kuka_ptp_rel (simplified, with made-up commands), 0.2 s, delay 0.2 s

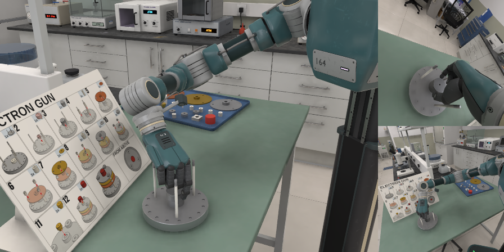R joints 57 27 -61 81 91 -76 -59, 532 5 61, 0 1 -100, -20 98 1, 28, tips 17 18 124, 15 76 125, 7 45 69, -10 42 62, -21 41 56. Torso joints 752. Base. Camera 805 635 523, -40 -82 -41, -90 44 -1

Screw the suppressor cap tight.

GRIP(12.1)
SET_thumb({thumb_x -0.4, thumb_y 6.9, thumb_z 0.1})
SET_index({index_x 1.8, index_y -6.3, index_z 0.2})
